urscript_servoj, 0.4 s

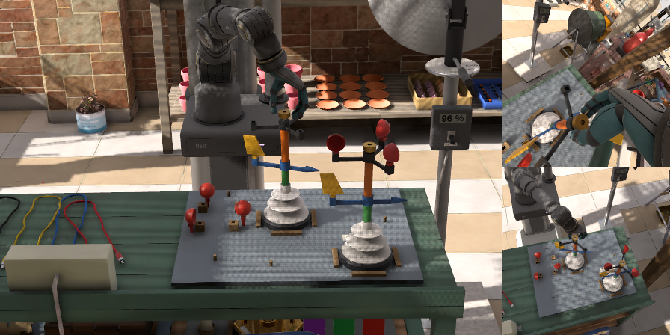R joints -1 46 38 39 -4 92 -66, 527 193 1156, 1 -23 -97, -5 97 -23, 33, tips 13 16 104, 18 62 105, 4 62 105. Torso joints 587. Base. Camera 2282 200 1891, -89 -4 -45, -3 100 -3
servoj([-0.0177, 0.7944, 0.6622, 0.6722, -0.0739, 1.6102, -1.1534])
rq_move(151)
set_thumb([0.013, 0.016, 0.104])
set_index([0.018, 0.062, 0.105])
set_middle([0.004, 0.062, 0.105])
set_torso([0.587])
set_base([0.000, 0.000, 0.0000])

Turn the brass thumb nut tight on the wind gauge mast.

servoj([-0.0257, 0.8082, 0.6642, 0.6489, -0.0778, 1.6298, -1.1764])
rq_move(158)
set_thumb([0.013, 0.019, 0.104])
set_index([0.018, 0.059, 0.105])
set_middle([0.004, 0.059, 0.105])
set_base([0.000, 0.000, 0.0006])
